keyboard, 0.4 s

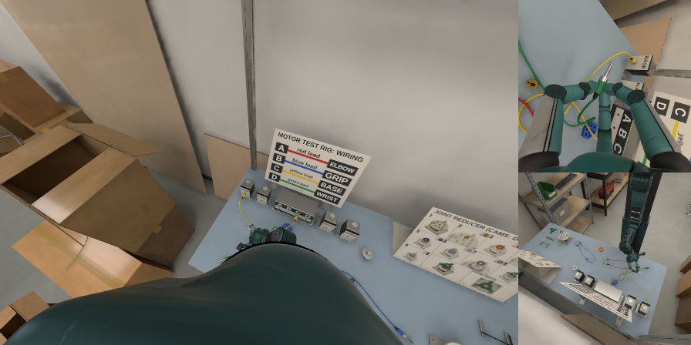R -23 788 254, -31 71 63, 47 -47 75, 5, tips 0 -21 150, 6 3 153, -3 2 151. Base. Camera 918, 0 81 59, 100 0 0

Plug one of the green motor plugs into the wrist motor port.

> d83 r1 w4 e23 j4 z23 thumb 0 -1 1 index 1 0 2 middle -1 1 1
